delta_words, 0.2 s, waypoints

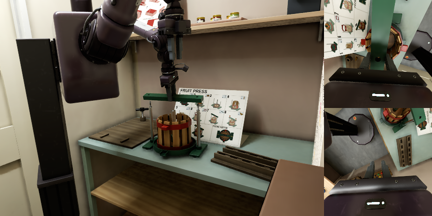R 48 14 829, 0 100 0, 84 0 55, 20. L 40 216 1122, 10 97 20, -44 22 -87, 40. Base. Camera 495, -1 23 97, 100 5 0

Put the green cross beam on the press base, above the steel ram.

R right 1 L right 1 down 11 near 1 close 10 B500500500
